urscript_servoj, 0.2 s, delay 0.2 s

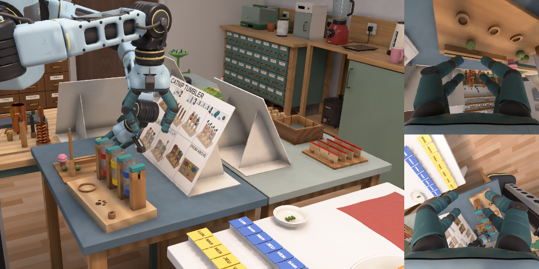R joints 102 80 -94 118 96 -96 -140, 404 -339 331, 0 1 -100, -100 4 0, 45, tips 18 -31 131, 19 30 131, -19 31 131, -19 -30 131. L joints 78 13 -128 84 -79 89 -67, 304 170 70, -46 51 -72, -74 -67 0, 30, tips 18 23 131, 19 -22 131, -19 -22 131, -19 23 131. Torso joints 796. Base. Camera 361 -1252 661, 16 92 -36, 99 -16 4
servoj([1.7804, 1.4007, -1.6392, 2.0521, 1.6681, -1.6678, -2.4495]) # right
rq_move(152) # right
set_thumb([0.018, -0.031, 0.131]) # right
set_index([0.019, 0.030, 0.131]) # right
set_middle([-0.019, 0.031, 0.131]) # right
set_ring([-0.019, -0.030, 0.131]) # right
servoj([1.3658, 0.2235, -2.2276, 1.4659, -1.3820, 1.5516, -1.1730]) # left
rq_move(188) # left
set_thumb([0.018, 0.023, 0.131]) # left
set_index([0.019, -0.022, 0.131]) # left
set_middle([-0.019, -0.022, 0.131]) # left
set_ring([-0.019, 0.023, 0.131]) # left
set_torso([0.796])
set_base([0.000, 0.000, 0.0000])

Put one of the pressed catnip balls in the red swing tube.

servoj([1.7817, 1.4005, -1.6383, 2.0522, 1.6692, -1.6695, -2.4492]) # right
rq_move(151) # right
set_thumb([0.018, -0.032, 0.131]) # right
servoj([1.2628, 0.2139, -2.2141, 1.3656, -1.4530, 1.5364, -1.2076]) # left
rq_move(209) # left
set_thumb([0.018, 0.019, 0.131]) # left
set_index([0.019, -0.019, 0.131]) # left
set_middle([-0.019, -0.019, 0.131]) # left
set_ring([-0.019, 0.018, 0.131]) # left
set_base([0.000, 0.000, -0.0002])
